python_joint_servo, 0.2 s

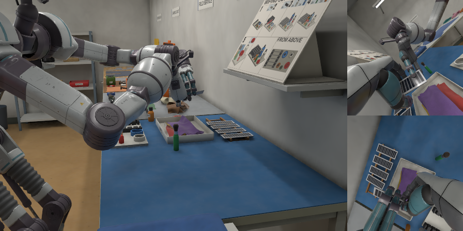R joints 85 4 -59 98 58 -89 153, 644 321 181, -9 90 -43, 25 -40 -88, 0, tips 22 47 153, 31 65 155, 6 66 154. L joints 69 75 -45 100 137 -52 -81, 683 356 182, 28 -39 -88, -19 87 -45, 58, tips 21 -20 153, 30 -98 154, 6 -98 154. Torso joints 418. Base. Camera 847 -1097 455, -16 96 -25, 99 16 -2
right.servo_j([1.484, 0.072, -1.031, 1.706, 1.020, -1.550, 2.667])
right.gripper.move(0.000)
right.move_thumb(0.022, 0.047, 0.153)
right.move_index(0.031, 0.065, 0.155)
right.move_middle(0.006, 0.066, 0.154)
left.servo_j([1.213, 1.311, -0.783, 1.741, 2.384, -0.908, -1.411])
left.gripper.move(0.058)
left.move_thumb(0.021, -0.020, 0.153)
left.move_index(0.030, -0.098, 0.154)
left.move_middle(0.006, -0.098, 0.154)
torso.move(0.418)
base.move(0.000, 0.000, 0.000)

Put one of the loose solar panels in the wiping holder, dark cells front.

right.move_thumb(0.023, 0.063, 0.147)
right.move_index(0.030, 0.054, 0.150)
right.move_middle(0.006, 0.061, 0.152)
left.gripper.move(0.063)
left.move_thumb(0.021, -0.017, 0.153)
left.move_index(0.030, -0.100, 0.154)
left.move_middle(0.006, -0.101, 0.154)
